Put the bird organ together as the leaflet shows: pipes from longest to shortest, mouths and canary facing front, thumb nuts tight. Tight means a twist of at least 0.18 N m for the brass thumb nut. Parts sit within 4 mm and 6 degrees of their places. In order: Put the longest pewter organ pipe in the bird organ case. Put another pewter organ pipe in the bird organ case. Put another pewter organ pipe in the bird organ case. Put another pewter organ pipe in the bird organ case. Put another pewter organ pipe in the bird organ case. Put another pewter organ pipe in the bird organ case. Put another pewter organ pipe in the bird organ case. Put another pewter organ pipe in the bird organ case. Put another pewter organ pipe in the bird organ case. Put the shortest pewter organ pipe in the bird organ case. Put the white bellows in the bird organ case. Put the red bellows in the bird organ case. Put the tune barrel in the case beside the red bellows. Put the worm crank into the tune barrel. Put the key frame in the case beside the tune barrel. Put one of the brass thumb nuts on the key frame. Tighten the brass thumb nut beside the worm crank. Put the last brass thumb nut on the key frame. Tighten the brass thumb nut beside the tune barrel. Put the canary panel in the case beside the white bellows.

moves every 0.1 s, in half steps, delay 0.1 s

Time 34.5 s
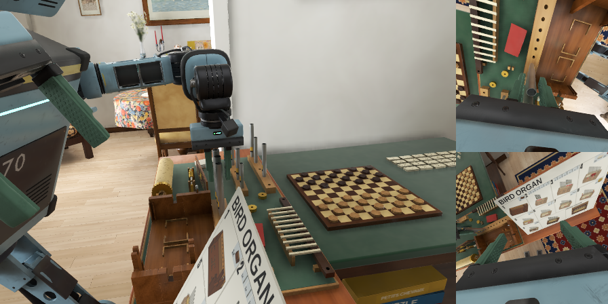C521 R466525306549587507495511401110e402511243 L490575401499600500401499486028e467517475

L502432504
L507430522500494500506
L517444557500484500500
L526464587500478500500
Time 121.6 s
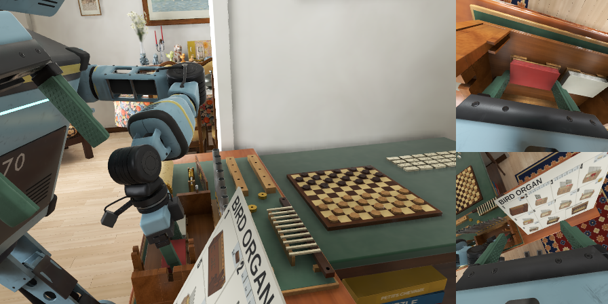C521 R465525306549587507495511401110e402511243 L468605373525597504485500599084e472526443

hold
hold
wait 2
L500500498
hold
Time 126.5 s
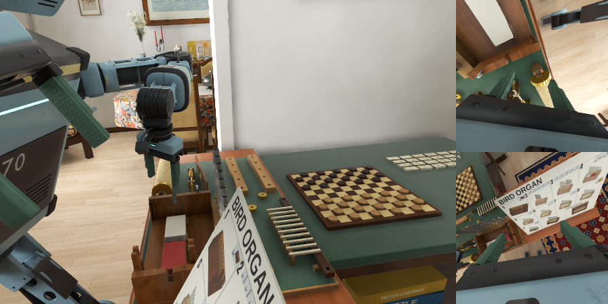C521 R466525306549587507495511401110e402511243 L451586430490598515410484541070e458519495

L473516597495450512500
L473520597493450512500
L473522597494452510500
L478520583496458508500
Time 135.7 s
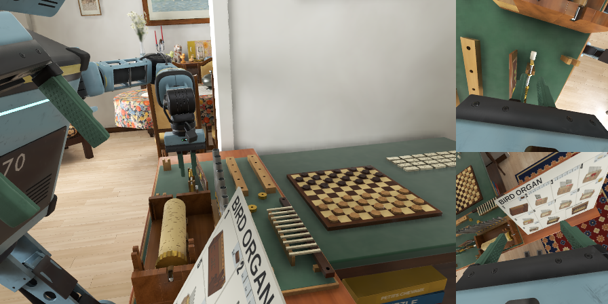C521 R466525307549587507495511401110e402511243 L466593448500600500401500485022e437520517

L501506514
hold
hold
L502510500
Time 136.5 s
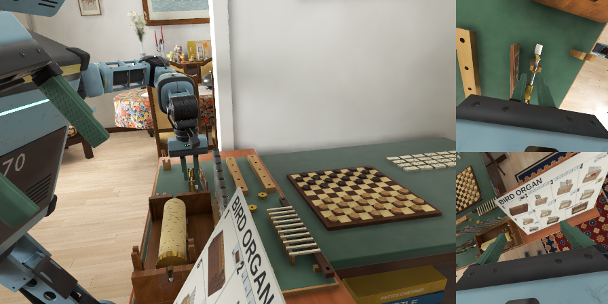C521 R466525306549587507495511401110e402511243 L467599451500600500401500485022e433523519

L500522500500500500478
L500512500
hold
hold
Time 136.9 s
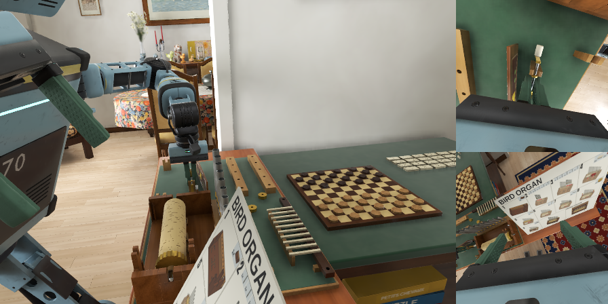C521 R466525306549587507495511401110e402511243 L467603451500600500401500485005e434525518

hold
hold
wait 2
L500498500
L500484500e498488502
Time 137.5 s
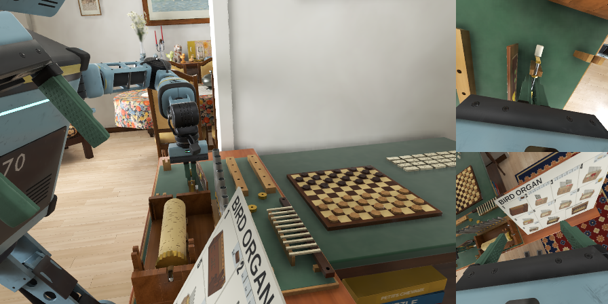C521 R466525306549587507495511401110e402511243 L467603451500600500401500485005e434525518

L500468498e498482502
L498446490500506500500e500478500
L497430474498514500500e506474496
L497430448498526500500e531470477
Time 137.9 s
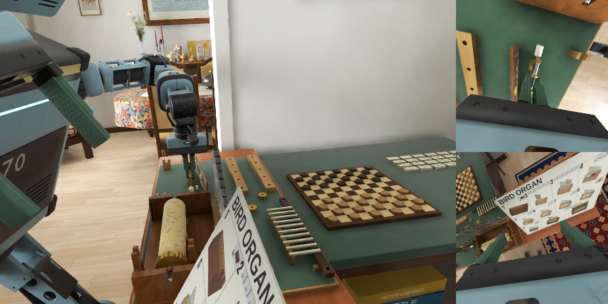C521 R466525306549587507495511401110e402511243 L466594450500600500401500488005e434522518

L494440424500538500500
L494450410500544502500
L495456406498546502500
L493464404496548502500e566472429
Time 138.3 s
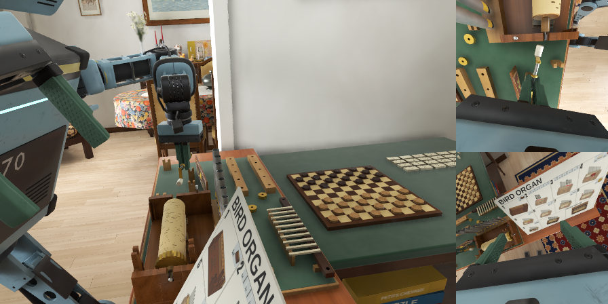C521 R466525306549587507495511401110e402511243 L465581433499600499401499517005e444515510

L495472402496548500500
L497478400498546500500
L497484396498546502500
L499492396498546502500
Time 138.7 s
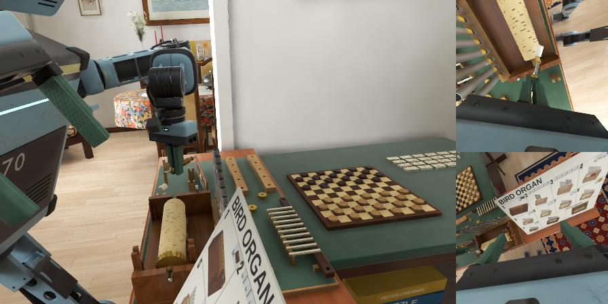C521 R466525306549587507495511401110e402511243 L464575411498600498414499551005e459511492

L499494398496546502500e541496402
L499494398496546502500e533494399
L499496398498546502500
L495500398498546502500
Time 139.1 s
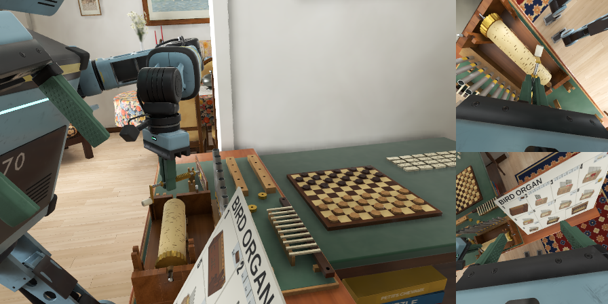C521 R466525306549587507495511401110e402511243 L463574389495600497437499578005e468510470

L491502397498548502500
L489506397498548502500
L487512401498544502500
L488526417498538500500
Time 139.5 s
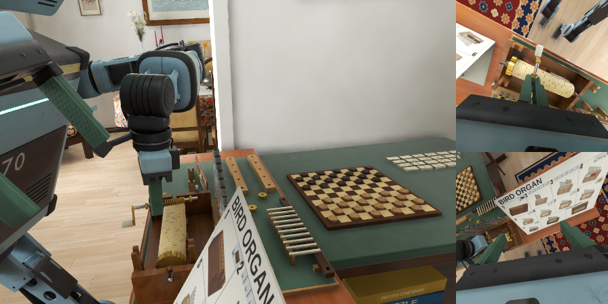C521 R466525306549587507495511401110e402511243 L461575366492600499469499595005e471513447

L491540437498528500500
L496544466498516500500
L500536490
L502520500
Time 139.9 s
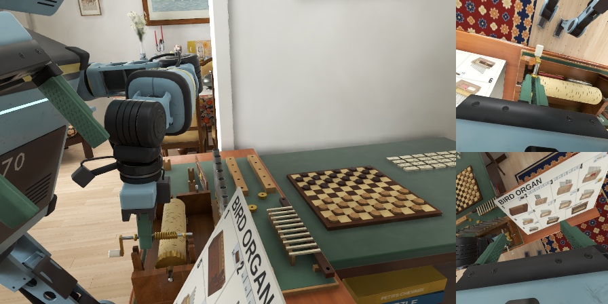C521 R466525306549587507495511401110e402511243 L459583354491600499486500599005e470519432

L500506502
hold
hold
hold
L500502500
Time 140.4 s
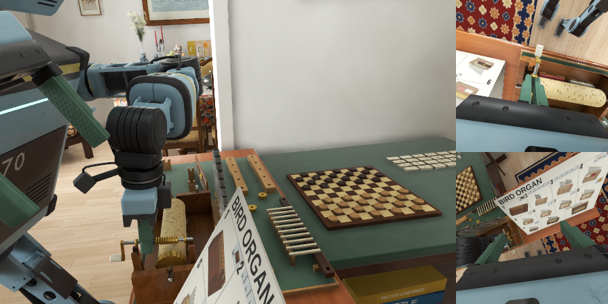C521 R466525306549587507495511401110e402511243 L459585355492600499486500599005e470520432

L500506500
L500508500
L500508500500500498500
L500508500
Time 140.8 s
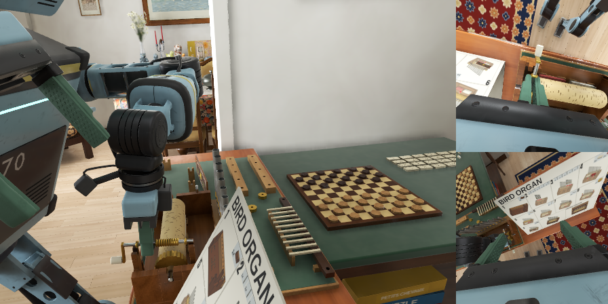C521 R466525306549587507495511401110e402511243 L459586355492600499486500599005e470521432

L500506500
L502502500
L504502500
L504502500
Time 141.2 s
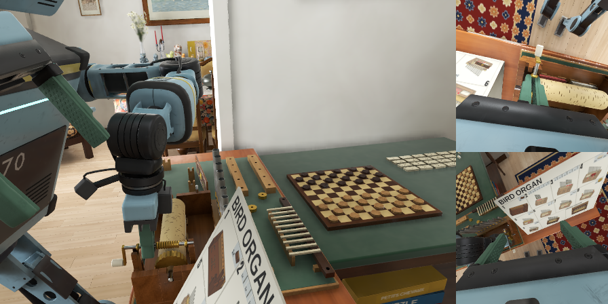C521 R466525306549587507495511401110e402511243 L459587355492600499486500599005e470521432

L502504500502498498500
L500506500502498494500e498490492
L500508500500500492500
L500510500500502492500
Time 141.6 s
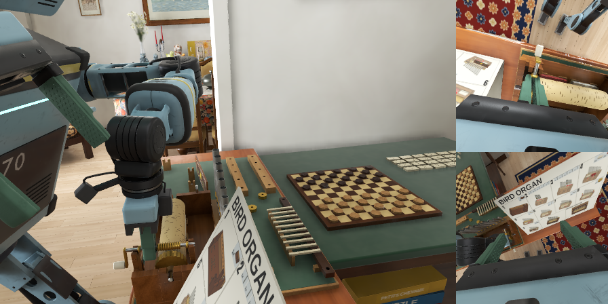C521 R466525306549587507495511401110e402511243 L460588355495600500485500599005e470521431

L500510500500500492500
L500506500500500494500
hold
hold
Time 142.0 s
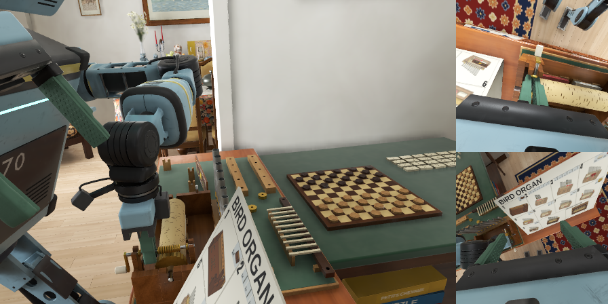C521 R466525306549587507495511401110e402511243 L460590355500600500485500599005e470520430

L500500500500500500517
hold
hold
hold
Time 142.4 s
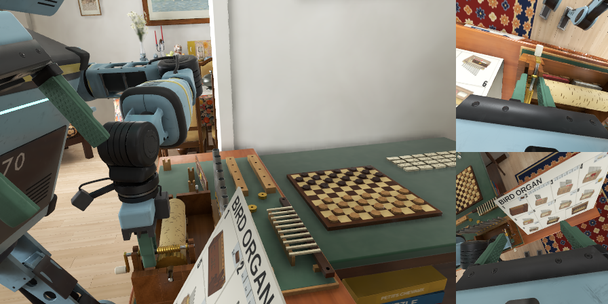C521 R466525306549587507495511401110e402511243 L460590355500600500485500599022e470520430

L500496500
L500482500
L504464502500500500488
L524450509
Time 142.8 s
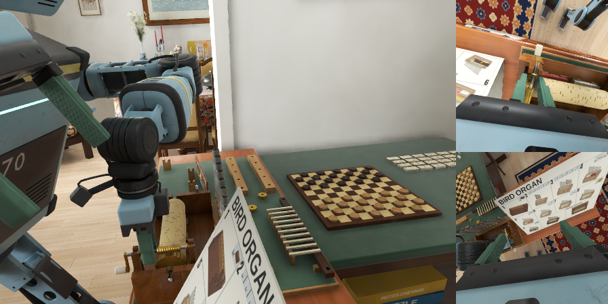C521 R466525306549587507495511401110e402511243 L460587355500600500486500599022e470519431

L547444518500500498500
L573450528500500496500
L587460532502500496500
L594466535502500496500
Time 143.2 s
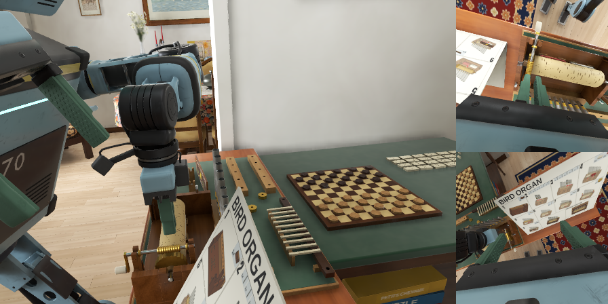C521 R466525306549587507495511401110e402511243 L472576359502600500486500599010e471513436

L596470535500500496500
L598480537500500496500
L598490539500500494500
L594510541500500494500
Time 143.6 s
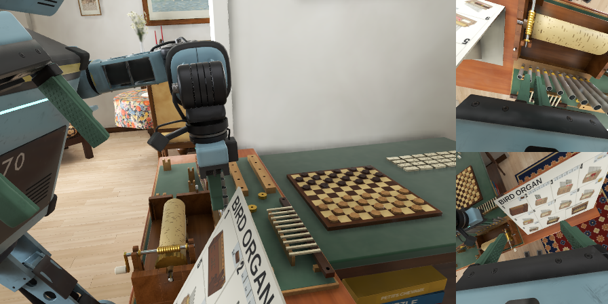C521 R466525306549587507495511401110e402511243 L493571367505600500486500599010e471511441

L588530544502500494500
L580550546
L572562546500500494500
L568570545500500494500
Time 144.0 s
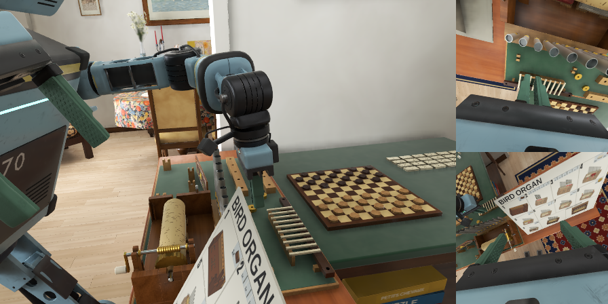C521 R466525306549587507495511401110e402511243 L512578376508600501486500599010e472516444

L568568545500500494500
L566568545
L564564543500500496500
L547554530500500496500
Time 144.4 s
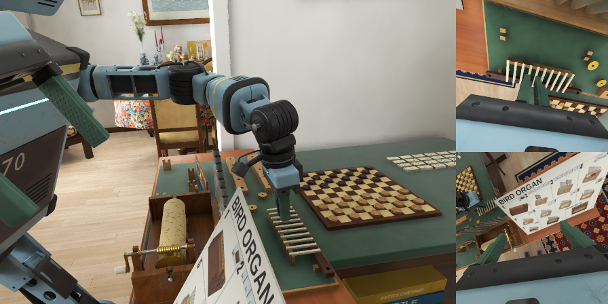C521 R466525306549587507495511401110e402511243 L527593386511599501486501599010e472525445

L527540517500500496500
L512520507
hold
hold
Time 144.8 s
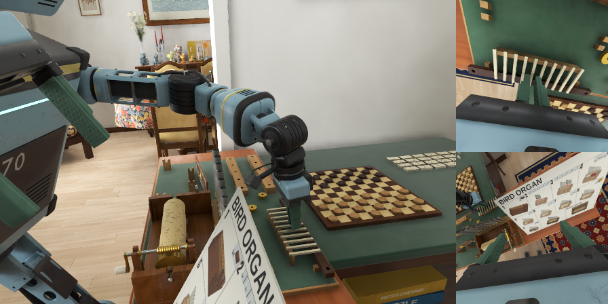C521 R466525306549587507495511401110e402511243 L532600390513599501486501599010e471530443

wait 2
L500504498
L498506498
L498508498
L500510500
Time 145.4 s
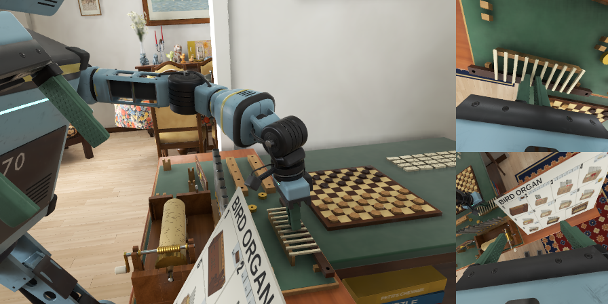C521 R466525306549587507495511401110e402511243 L532601389513599501486501599010e471531442

L500512500
L500510500
L500508500
L500506500
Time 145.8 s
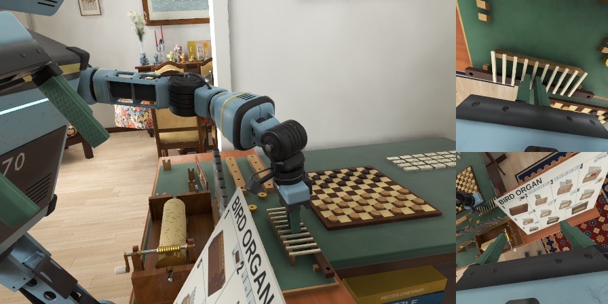C521 R466525306549587507495511401110e402511243 L532603389513599501486501599010e471532442

L500506500
L500506500
hold
hold
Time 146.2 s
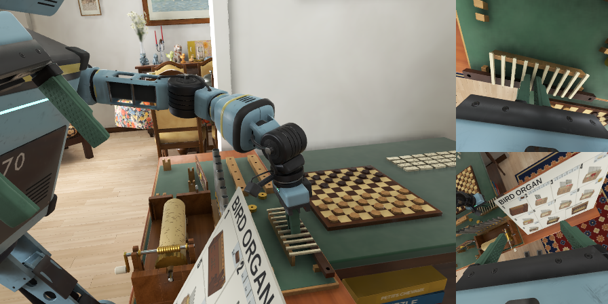C521 R466525306549587507495511401110e402511243 L532605389513599501486501599010e471533442

L500500500500500500490
hold
hold
hold
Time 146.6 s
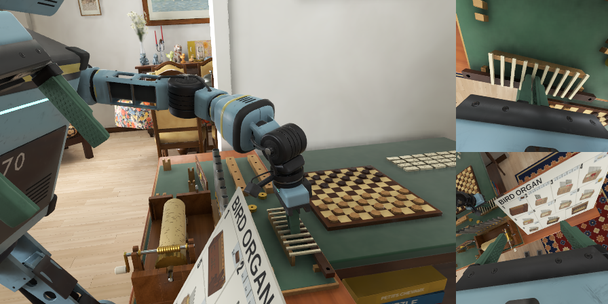C521 R466525306549587507495511401110e402511243 L532605389513599501486501599005e471533442

hold
L500488500
L500470500
L496440498
L486416497
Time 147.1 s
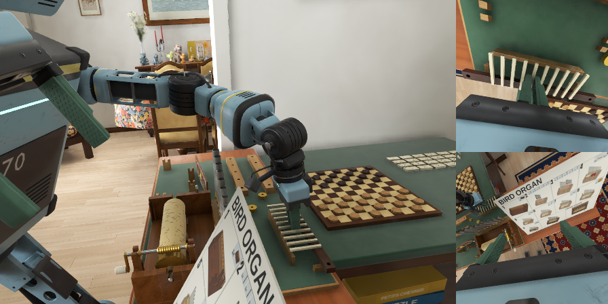C521 R466525306549587507495511401110e402511243 L532600389513599501486501599005e471531442

L474402495e505436528
L462402494
L450406492
L444410489500498500500
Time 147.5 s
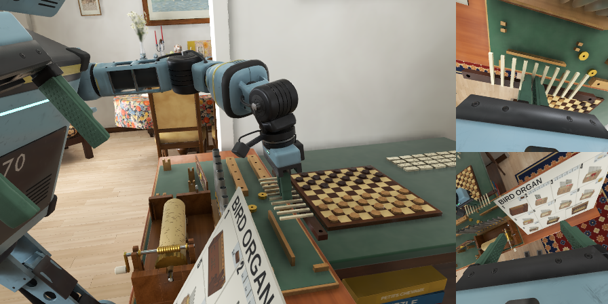C521 R466525306549587507495511401110e402511243 L527582388513599501486501599005e472519449

L435416487
L427422486
L419434482
L413444480
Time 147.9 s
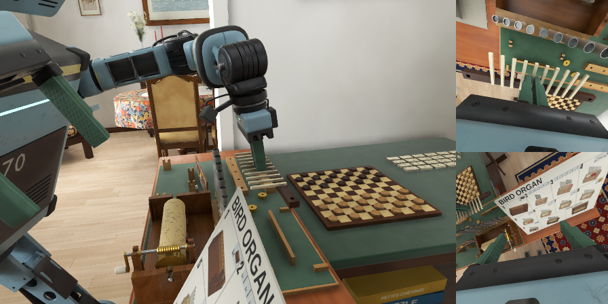C521 R466525306549587507495511401110e402511243 L511562386514599501485501599005e471507455

L405456479502498502500
L401466477e490464504
L403496481
L408530492
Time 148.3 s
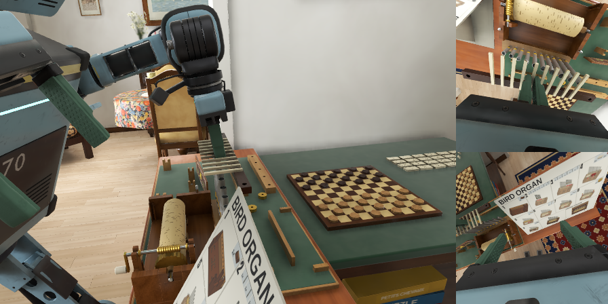C521 R466525306549587507495511401110e402511243 L490553381514599502484500599005e469500457

L424564498
L446584503
L468590502
L486584501e508538496
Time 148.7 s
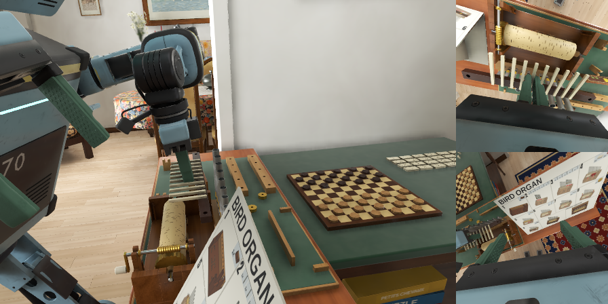C521 R466525306549587507495511401110e402511243 L475568382513599503484499599005e469503457

L496568500
L498548500
L500526498
hold
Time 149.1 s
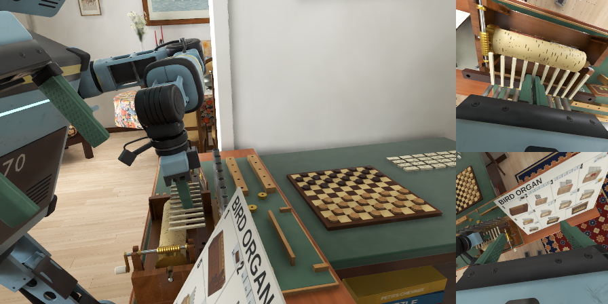C521 R466525306549587507495511401110e403512243 L474581382513599503484499599005e471511456

L500500500
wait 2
L498504500
L498508500500502500500
L498510502
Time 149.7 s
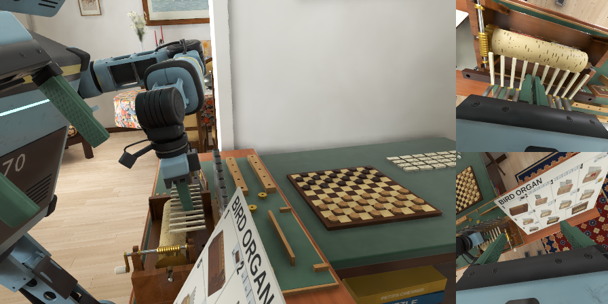C521 R466525306549587507495511401110e403511243 L474582381513599503484499599005e471512456

L498510502500502500500
L498510500
L498510500
L500512500
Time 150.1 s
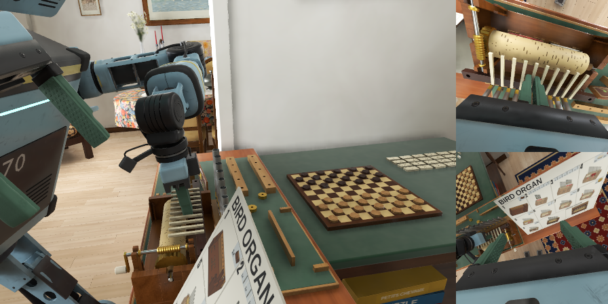C521 R466525306549587507495511401110e403511243 L474584382513599502486499599005e471513456

L500512500
L500510500
L500510500
L500510500
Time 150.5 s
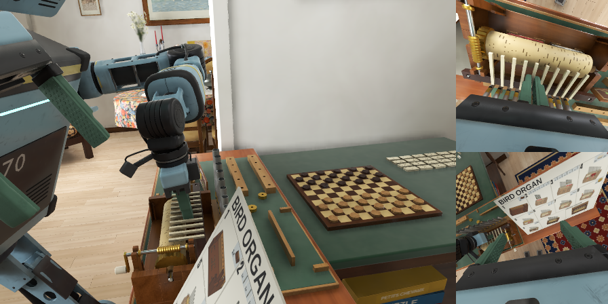C521 R466525306549587507495511401110e403511243 L474587382513599502486499599005e471515456

L500512500
hold
L500500500
hold
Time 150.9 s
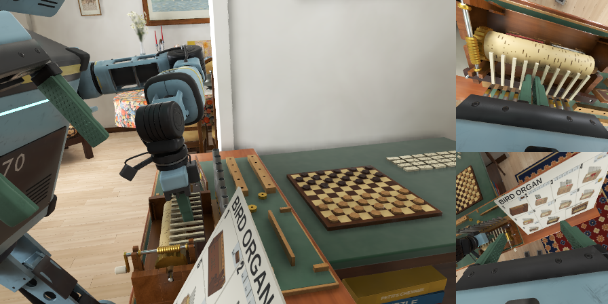C521 R465525306549587507495511401110e403511243 L474588382514599503486499599005e471515456

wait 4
L500500498
hold
L502500498
L504500500
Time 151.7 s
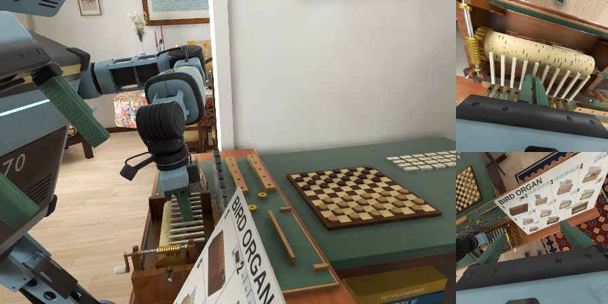C521 R466525306549587507495511401110e403511243 L474588381513599503486499599005e472515455

L502502504
hold
L498500504
hold
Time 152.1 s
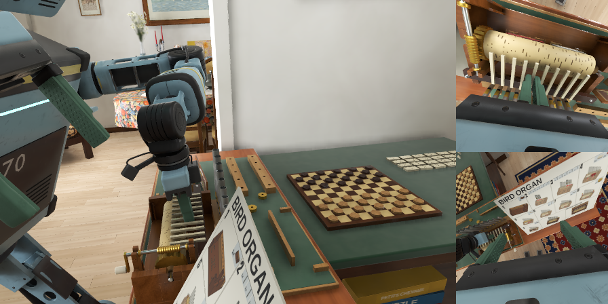C521 R466525306549587507495511401110e403511243 L474588382513599502486500599005e471516456

L496500502
L494500502
L494500500
L496500498
